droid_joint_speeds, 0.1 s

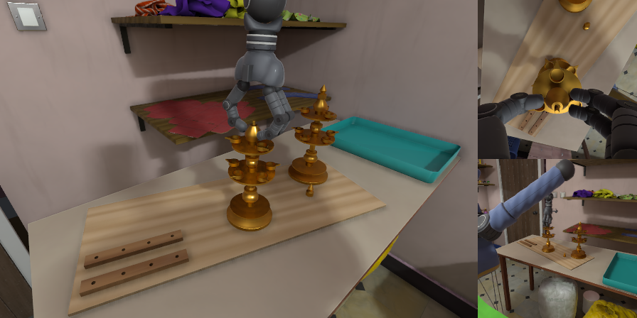R joints 135 35 -123 113 -69 33 -36, 689 -176 259, -2 6 -100, -94 -35 0, 41, tips 0 -34 159, 15 30 161, -15 30 160. Torso joints 570. Camera 282 136 478, 73 -48 -49, -55 -84 2

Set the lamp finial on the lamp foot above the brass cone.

[0.00, 0.00, 0.00, 0.00, 0.00, 0.00, 0.00, 0.69, 0.000, 0.000, 0.000, 0.000, 0.000, 0.000, 0.000, 0.000, 0.000, 0.000]
